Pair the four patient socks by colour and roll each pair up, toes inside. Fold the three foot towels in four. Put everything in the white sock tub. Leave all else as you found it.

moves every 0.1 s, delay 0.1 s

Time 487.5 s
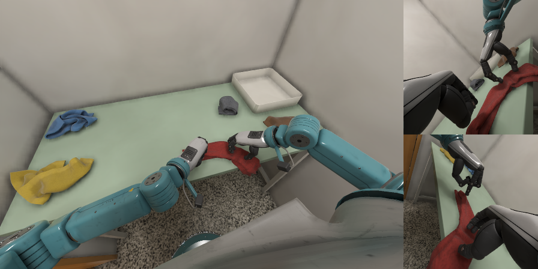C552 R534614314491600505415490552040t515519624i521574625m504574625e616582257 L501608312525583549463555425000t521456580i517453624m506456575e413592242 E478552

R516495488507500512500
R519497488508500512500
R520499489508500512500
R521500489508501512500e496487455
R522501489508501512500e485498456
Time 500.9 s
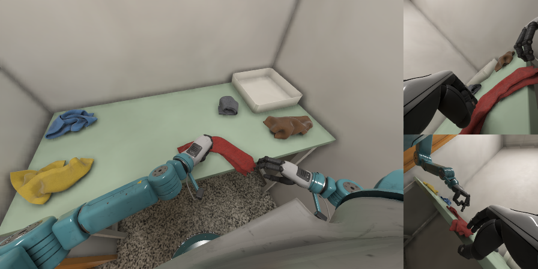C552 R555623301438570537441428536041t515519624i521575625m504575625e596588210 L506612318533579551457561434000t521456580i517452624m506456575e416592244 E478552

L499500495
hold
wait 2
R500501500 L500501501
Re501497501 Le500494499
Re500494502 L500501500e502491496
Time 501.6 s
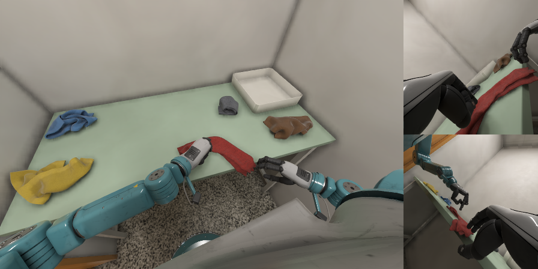C552 R555623301439570537441428536041t515519624i521575625m504575625e596588210 L506613316535579551456562435000t521456580i517452624m506456575e414592242 E478552

Re499492503 Le504489492
R500501500e497492503 Le506489490
Re497491504 Le507487489
Re497491504 Le507488490
R500500500e497492503 L500500500e507490491
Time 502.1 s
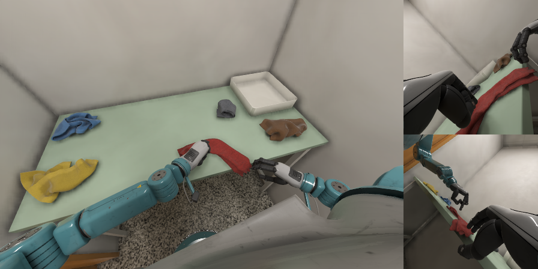C551 R557633310438570537441428536041t515519624i521575625m504575625e597595220 L508623325535579551456562435000t521456580i517452624m506456575e418597247 E478552

R500499500e498493502 Le505492493
Re499495501 L500499500
hold
hold
hold
hold
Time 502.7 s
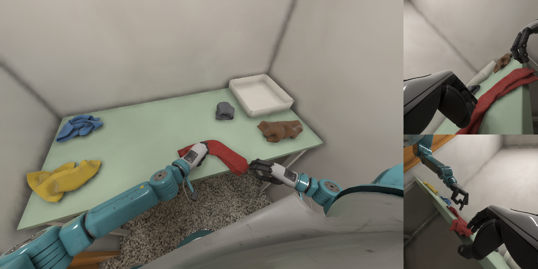C552 R554637312439570538441428537041t515519624i521575625m504575625e592596223 L505627327535579551455562435000t521456580i517452624m506456575e417597248 E478552

hold
R500501500501501502500t500498500i500502500m500502500
R499501499503503503500t500493500i500507500m500507500
R497501499505505505500e491503495
R496502499506506507500e491503495
R495503499506507509500e486505496
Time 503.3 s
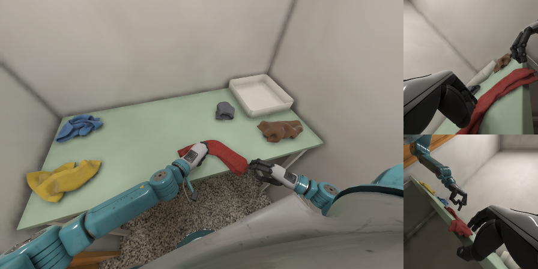C552 R554637311438565543446424536052t515514624i521581625m504581625e590596221 L505626327535579551455562435000t521456580i517452624m506456575e416597248 E478552

R493502500506507509500e480508497
R493502501506506508500
R493501501506505507500
R493501502505505506500
R491501503505504505500
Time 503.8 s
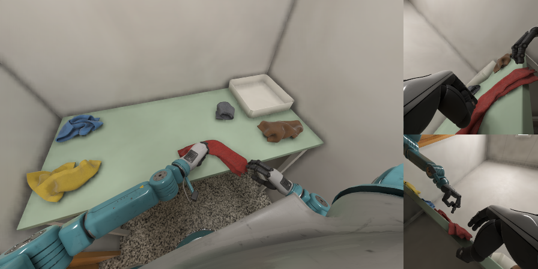C552 R551638312435550556462414533055t515512624i521582625m504582625e581600220 L505626327535579551455562435000t521456580i517452624m506456575e417597248 E478552

R490501505504503505500
R490500507504503505500
R490500508503503504500
R490500508503502502500
R492499507502501502500
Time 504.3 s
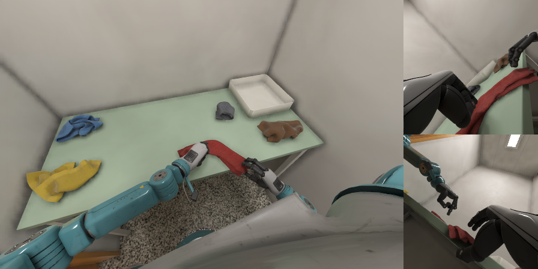C552 R546637315435540564472408528055t515512624i521582625m504582625e573604223 L505626327535579551455562435000t521456580i517452624m506456575e416597248 E478552

R495499505
R497500503
R499500501
hold
hold
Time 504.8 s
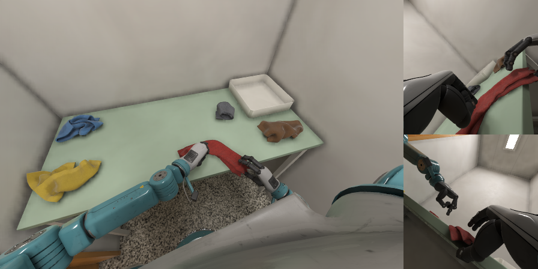C552 R543637318434537566474407527055t515512624i521582625m504582625e571605224 L505626327535579551455562435000t521456580i517452624m506456575e416597248 E478552

hold
R500499501
R499497501
R498494501
R498493501
R499491501
R499490501500500499500
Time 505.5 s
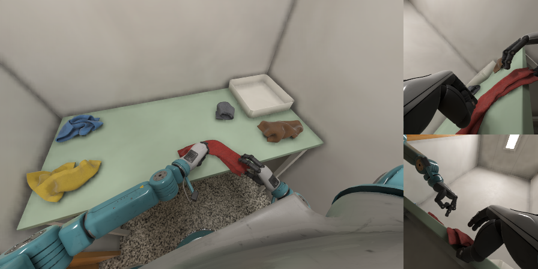C552 R543635318434538565473407527055t515512624i521582625m504582625e571605224 L505626327535579551455562435000t521456580i517452624m506456575e416597248 E478552

R499490501
R499491501499501499500
R499493501498500499500
R499496500
R500498500500500499500
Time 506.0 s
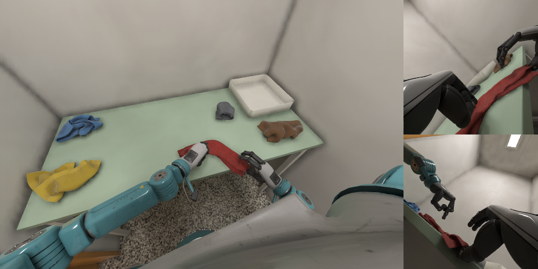C552 R542630319435540565472408528055t515512624i521582625m504582625e571603221 L505626327535579551455562435000t521456580i517452624m506456575e416597248 E478552

hold
hold
hold
Rt500506500i500495500m500495500
hold
Rt500506500i500495500m500495500
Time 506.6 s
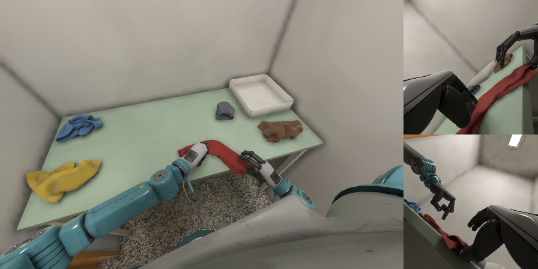C552 R542630319436540565471409528051t515514624i521579625m504580625e571603221 L505626327535579551455562435000t521456580i517452624m506456575e416597248 E478552

Ri500495500m500495500
Rt500505500i500495500m500495500
Ri500495500m500495500
Ri500495500m500495500
Rt499505500i500495500m500495500
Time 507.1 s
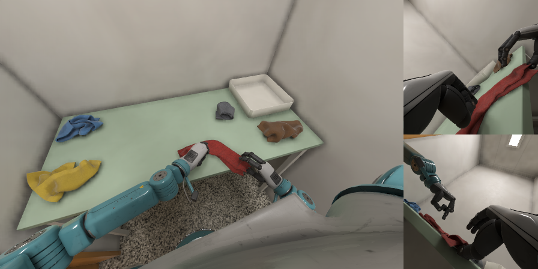C552 R542630318436541565471409529040t516516625i521572625m504572625e571603221 L505626327535579551455562435000t521456580i517452624m506456575e416597248 E478552

Rt499506500i500495500m500495500
Ri500495500m500495500
Rt499508499i500495500m500495500
Rt499508499i500495500m500495500
Rt499508499i500495500m500495500
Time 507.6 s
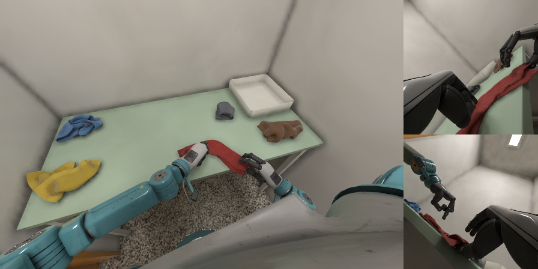C552 R542630318436541565471409529030t516518625i521564625m504564625e571603220 L505626327535579551455562435000t521456580i517452624m506456575e416597248 E478552

Rt499508499i500495500m500495500
Rt499506500i500495500m500495500
Rt500505500i500495500m500495500
Rt500505500i500495500m500495500
Rt500505500i500494500m500495500
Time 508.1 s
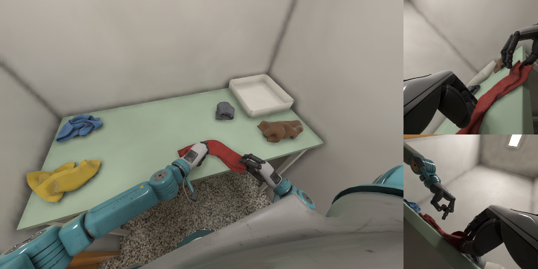C552 R542630319436540565471409528013t515528624i521556626m504556625e571603221 L505626327535579551455562435000t521456580i517452624m506456575e416597248 E478552

Rt500505500i500494500m500495500
Rt500505500i500494499m500495500
Rt500505500i500495499m500495500
Rt500506500i500496499m500496500
Rt500507500
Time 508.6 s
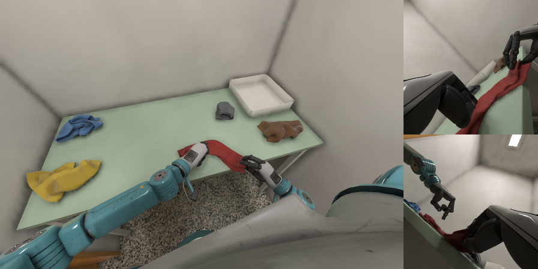C552 R542630319436540565471409528001t515534625i521550625m504549626e571603221 L505626327535579551455562435000t521456580i517452624m506456575e416597248 E478552

hold
Rt500510497i499494498m500496498
Rt501518494i498489496m500493497
Rt502525490i498485493m501491495
Ri498485493
Ri499484493
hold
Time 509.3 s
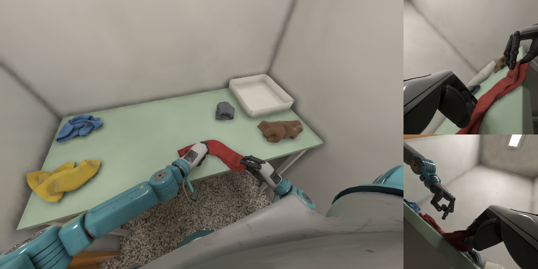C552 R542630319436540565471409528000t515536625i521549625m505548626e571603221 L505626327535579551455562435000t521456580i517452624m506456575e416597248 E478552

hold
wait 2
R500500500498500499500
R500499500496500497500e509496496 L501500499500501500500
R499497500495499495500 L502500498
R499497501493499493500e520490494 L503500497
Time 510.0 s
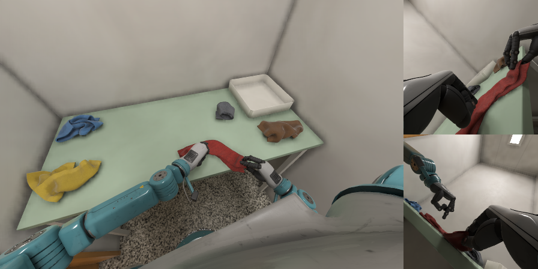C552 R542630319437543564469410531000t515535625i521548625m505548626e573602220 L505626327535579551455562436000t521456580i517452624m506456575e416597248 E478552

R499497501491499491500 L503500497501501499500
R499497501490499490500 L503500496
R498496501490499490500 L503500496
R498496501490499490500 L503499497501501500500
R499496502491500490500e536483506 L504500497
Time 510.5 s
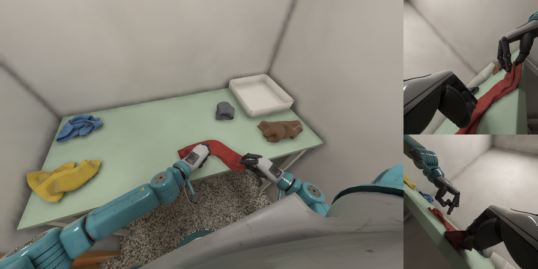C552 R541629319444563554455422544000t515535625i521548625m505548626e585597218 L507626325537578551455563437000t521456580i517452624m506456575e417598247 E478552

R499497502491500490500 L504501497
R498497502490500490500 L504500496500501499500
R498497502490500490500 L503500496
R498497502492500492500e549468539 L502500497501501499500
R496495502494499494500e524484524 L502500498
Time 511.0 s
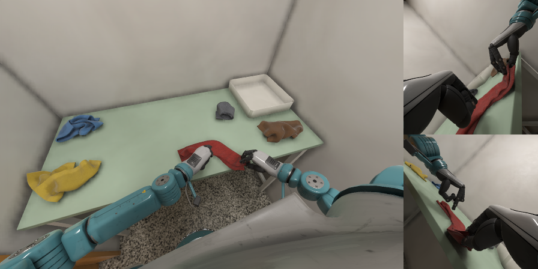C552 R541628319457581541442441556000t515535625i521548625m505548626e609584227 L509626324538577551454564438000t521456580i517452624m506456575e418599246 E478552

R495494502494500495500e494508501 L502500498
R497496503492501492500e480521492 L503499497
R498498504491501490500e478524497 L503500496501501500500
R498498505490500490500e482522506 L503500497
R497497504490500490500e487519514 L503500497500501499500
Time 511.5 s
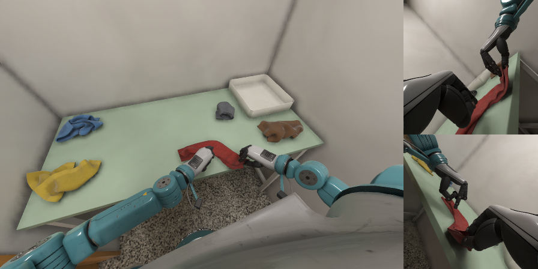C552 R540626320469590530435457563000t515535625i521548625m505548626e609586232 L511626322539576552454565440000t521456580i517452624m506456575e419600245 E478552

R496497504490500490500 L504500497500501499500
R495498504490500490500 L504500496501501499500
R495499504490500490500 L504500497
R496499504491500489500 L503500497501501500500
R495500505491500489500 L503500497
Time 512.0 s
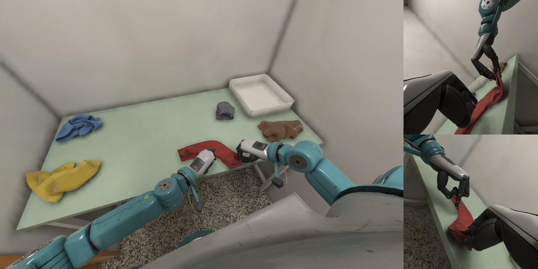C552 R538626322486598512430481568000t515535625i521548625m505548626e604594243 L512626320541575552454566441000t521456580i517452624m506456575e419601243 E478552

R495500505490500490500 L503500496500501499500
R495500505490500490500 L504500496501501499500
R495500505490499490500 L503500496501501499500
R494500506490499490500 L503499497
R494500506490500490500 L503499497500501500500
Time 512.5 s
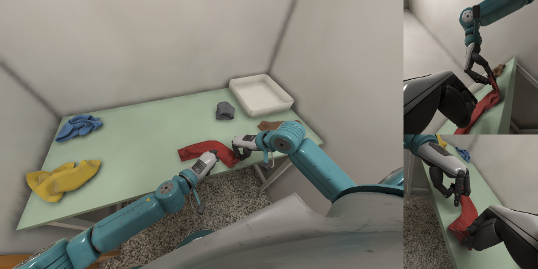C552 R537626323505600495428507569000t515535625i521548625m505548626e601598262 L514626318543574552453567443000t521456580i517452624m506456575e420602242 E478552

R494500506490500490500 L504500496501501500500
R494500506490500490500 L504500496501501499500
R494501506491500490500 L504500497501501499500
R494501505491500490500 L503500497
R494501505490500490500e482496528 L503500497500501500500
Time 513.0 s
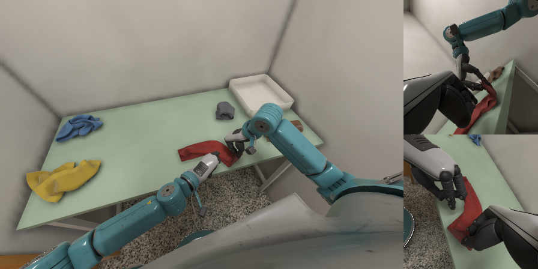C552 R534626326523595478432532566000t515535625i521548625m505548626e593598280 L516625317544573552453568444000t521456580i517452624m506456575e421603240 E478552

R493502505490500490500e485491530 L504500496500502499500
R494503506490500490500e488489529 L504500496
R495504506491500490500e488489527 L503500496501501499500
R494505506491500491500e486489525 L503500497
R494505505491500491500e485489524 L503500497501501500500
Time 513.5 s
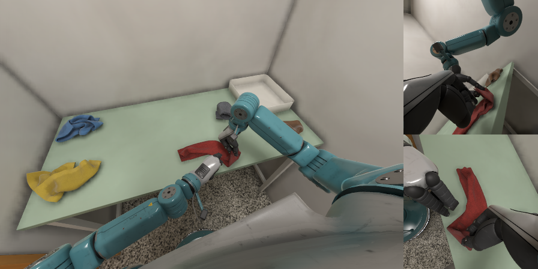C552 R532627328539584462440555558000t515535625i521548625m505548626e585594295 L518626315546572552453569446000t521456580i517452624m506456575e422604239 E478552

R494505505491500491500e485488522 L504500497
R495505504492500492500e487489519 L503500497
R497504503494500494500e490491514 L502500498500501499500
R498503502496500496500e493494509 L502500498
R499502502498500498500
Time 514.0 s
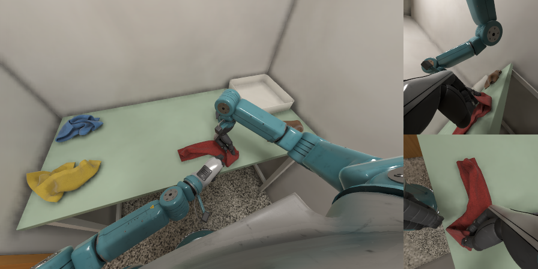C552 R530629330551570450450572548000t515535625i521548625m505548626e578589306 L520625313547571552452570447000t521456580i517452624m506456575e423604238 E478552

hold
R500500500
hold
hold
L501500503
Re502495503 L503500505501500500500
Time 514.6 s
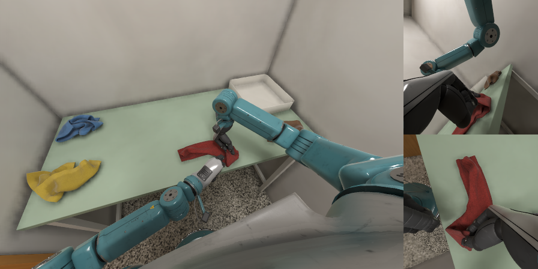C552 R529629331552568449451573547000t515535625i521548625m505548626e577588307 L520625313548571552452570447000t521456580i517452624m506456575e423604238 E478552

L506500509
R500500500500500499500e502494505 L508501511
R500501500e502494506 L509502512
Re502494505 L507503512500499500500
R499500500499500499500 L506503510
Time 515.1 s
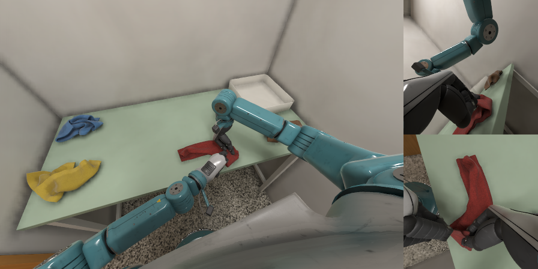C552 R529629331553567449452574547000t515535625i521548625m505548626e578586309 L524626318548571552452571448000t521456580i517452624m506456575e428604241 E478552

R499500500e500495505 L505504507
R499501501499500499500e500494505 L503508505
R500502501499500499500e500494505 L502511504
R500502500499500499500e499495504 L502512503
R500503500499500499500e499495504 L502513501
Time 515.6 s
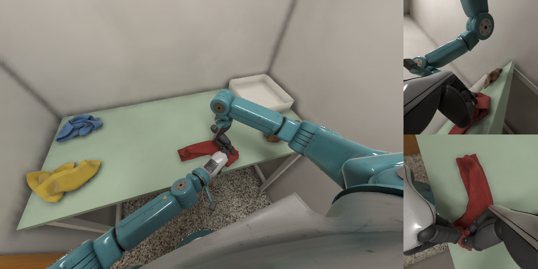C552 R529630331555565448453576545000t515535625i521548625m505548626e578583311 L526630321547571553453571447000t521456580i517452624m506456575e433605241 E478552

R499502501499500499500e499495504 L501511500
R500502501e499496504 L500509500
Re500498502
R500500500
hold
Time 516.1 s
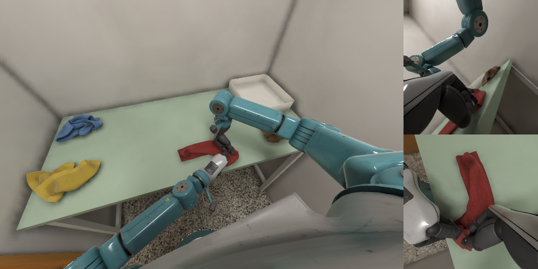C552 R529631331555564447454577545000t515535625i521548625m505548626e578581313 L526634322547571553453571447000t521456580i517452625m506456575e437607238 E478552

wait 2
Rt502522492i498488495m499494496
Rt501511496i500499499m499503498e501496503 L500501500
Rt501499498i502512501m499512499
Rt502495499i502515501m500514500
Rt501493500i502517500m500514501
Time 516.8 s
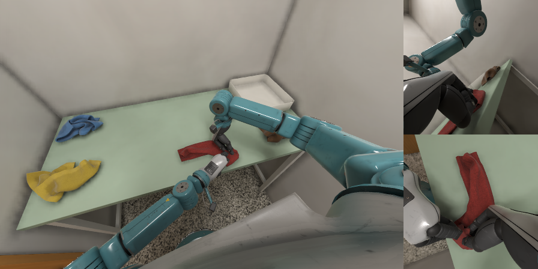C552 R529630331555564447454577545003t515536624i521554626m504555625e578580314 L526634322547571553453571447000t521456580i517452625m506456575e437607238 E478552

Ri501508499m500506500
Rt500498500i500501499m500502500
hold
hold
Re501496502
Rm500502501 L500501500
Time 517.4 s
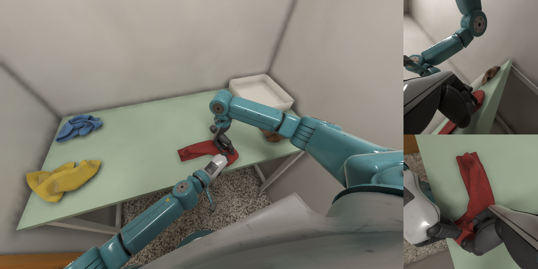C552 R529630331555564447454577545018t515530624i521564625m504563625e578580314 L526634322547571553453571447000t521456580i517452625m506456575e437607238 E478552

R500499501
hold
hold
R500500500 L500501500
hold
hold
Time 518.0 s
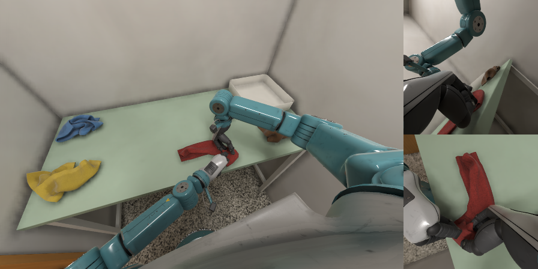C552 R529630331555564447454577545019t515530624i521564625m504564625e578579314 L526635322547571553453571447000t521456580i517452625m506456575e437607238 E478552

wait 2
R498500502
R496499505
R493498508501501502500
R491497509503501503500 Li500500499
R492495508504500504500m500499500
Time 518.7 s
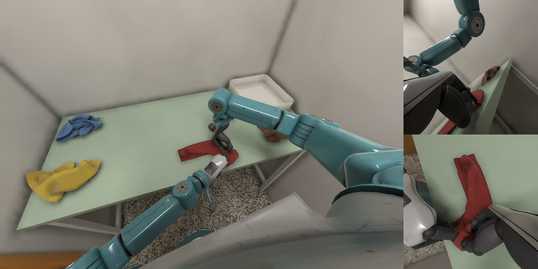C552 R527630333554565447453576545019t515530624i521564625m504564626e577579315 L526635322547571553453571447000t521456580i517452625m506456575e437607238 E478552

R494494506505500506500 Li500501499
R497492504507500508500 Li501504499
R499492502509500509500
R501491501511500511500 Li501507498
R501491500511500511500 Li501506497
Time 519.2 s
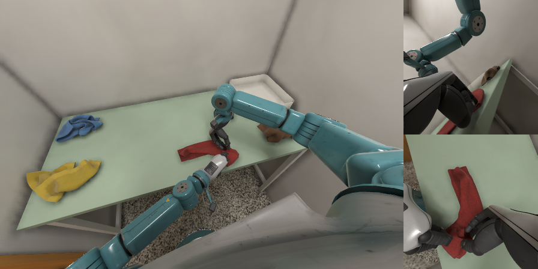C552 R524627336546577455445564553018t515530624i521564625m504563625e581578314 L526635322547571553453571447000t521456580i518454624m506456575e437607238 E478552

R501491499511500511500 Li500504498
R502492498510500511500 Li500501499
R503493498510500511500
R504494497510500510500
R504494496510500510500
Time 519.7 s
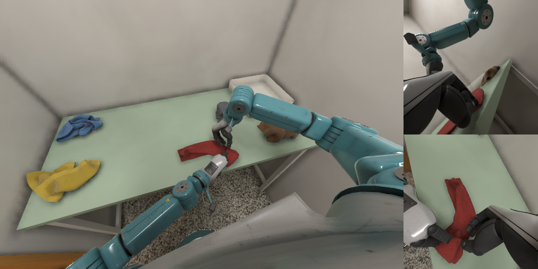C552 R525623336529592472434540564018t515530624i521564625m504563625e594576308 L526635322547571553453571447000t521456580i518458622m506456575e437607238 E478552

R505494495509500511500 Li500501499
R506494495509500511500 Li500502499
R507495494510500510500
R506496494509500509500 Li500503499
R506496494508500508500
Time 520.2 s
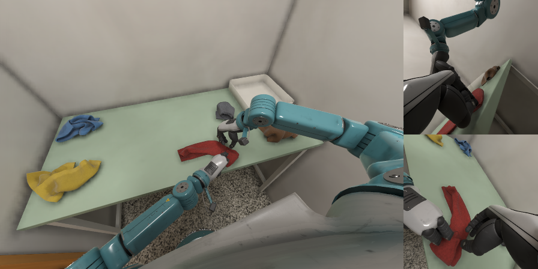C552 R527620334511599490429515569018t515530624i521564625m504563625e608570299 L526635322547571553453571447000t521456580i518458621m506456575e437607238 E478552

R505497495506500507500 Li501503499
R504499496504500505500
R502499498
Li500504498
R500500500500500500500 Li500503499
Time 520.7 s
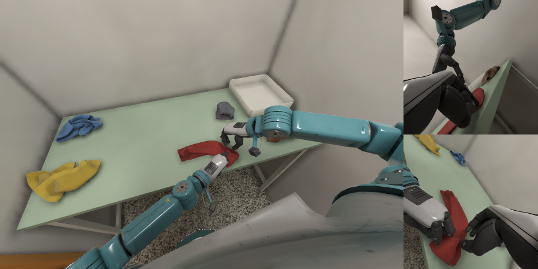C552 R528619332500600499428501570018t515530624i521564625m504563625e615564294 L526635322547571553453571447000t521456580i519460621m506456575e437607238 E478552

Li500502499
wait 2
Li500500499
R501501499501500501500t500495501i500505501m500506500 Li500499500
R503502497502500502500
R504502496503500503500t500496500i500504500
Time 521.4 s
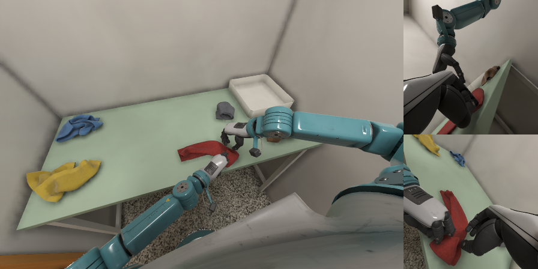C552 R529619332499600500428499570023t515528625i521567626m504566625e616564293 L526635322547571553453571447000t521456580i519459621m506456575e437607238 E478552

R505502496503501503500
R505503497503500503500 Li500501500
R504503496503500502500 Li500501499
R504502495502500502500 Li500502499
R504503496502500503500
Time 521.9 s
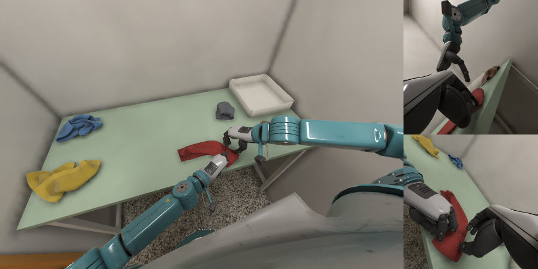C552 R531620330495600506429492570029t515525624i521569625m504569626e619560290 L526635322547571553453571447000t521456580i519459621m506456575e437607238 E478552

R504504497503500503500
R504504497503500502500 Li500502499
R504503496502500502500
R503503495502499502500 Li500502499
R503504496502499502500
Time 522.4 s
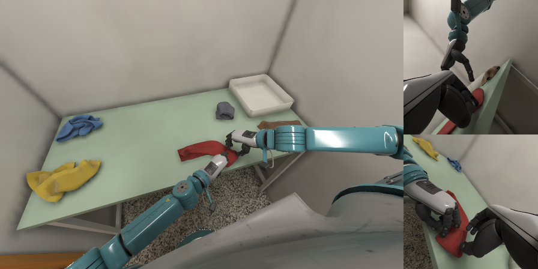C552 R533622328490599510429486569029t515525624i521569625m504569626e622556288 L526635322547571553453571447000t521456580i519459621m506456575e437607238 E478552

R502505497501500502500 Li500503499
R502505498501500502500
R502505498501500501500
R502506498
R501506499 Li500502499
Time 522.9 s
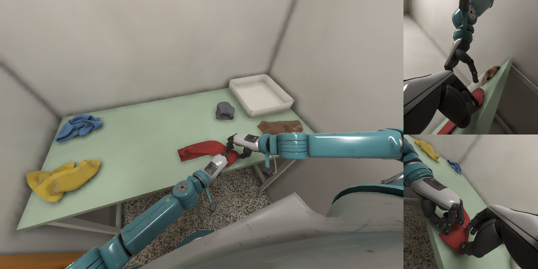C552 R534624327487598512429482568029t515525624i521569625m504569626e623554286 L526635322547571553453571447000t521456580i519460621m506456575e437607238 E478552

R500506499 Li500501499
R500506499
R500506499 Li500500499
R500506500
R500506500
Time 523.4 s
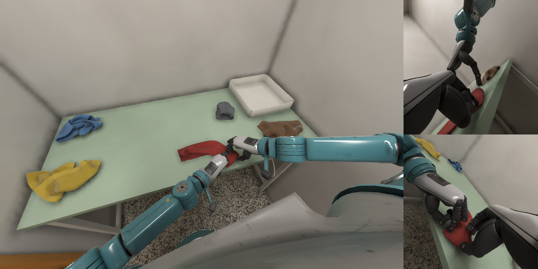C552 R534628326487598512429482568029t515525624i521569625m504569626e622557286 L526635322547571553453571447000t521456580i519459621m506456575e437607238 E478552

R500506500 Li500501500
R500506499 Li500502499
R500506499 Li500503499
R500506500 Li501504499
R500506500 Li501504498
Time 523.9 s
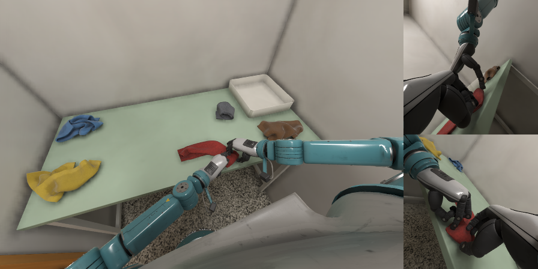C552 R534631326487598512429482568029t515525624i521569625m504569626e622559285 L526635322547571553453571447000t521456580i519460621m506456575e437607238 E478552

R500506500
R500505500e499501502 Li500504498
Li500503499
hold
Li501503498
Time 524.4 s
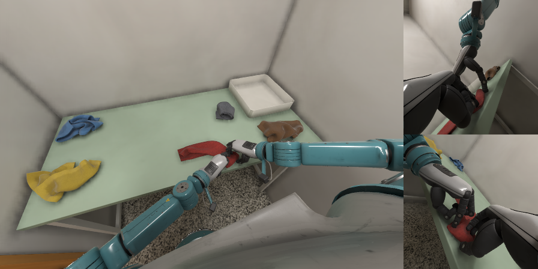C552 R534633326487598512429482568029t515525624i521569625m504569626e621561285 L526635322547571553453571447000t521456580i519462620m506456575e437607238 E478552

Li500501499
Li499500500
R500501500 Li499499501
Li499499500
hold
R500501500 Li499499500
hold
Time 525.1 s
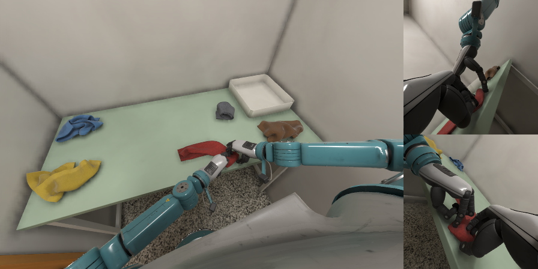C552 R534633326487598512429482568029t515525624i521569625m504569626e621561285 L526635322547571553453571447000t521456580i519459621m506456575e437607238 E478552

R500501500 Li499500500
R500501501
hold
R500501500 Li500501499
R500501500
Li500501499
R500501500 Li500502499
R500501500
Li500503499
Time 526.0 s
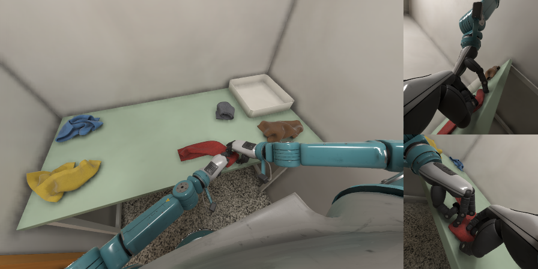C552 R534634326487598512429482568029t515525624i521569625m504569625e621561285 L526635322547571553453571447000t521456580i519460620m506456575e437607238 E478552

hold
Rt500499500 Li500503499
hold
L500499500
L499496499
L498493498
Ri501499501 L496488496500501500500i499499501
L493486495i498493504
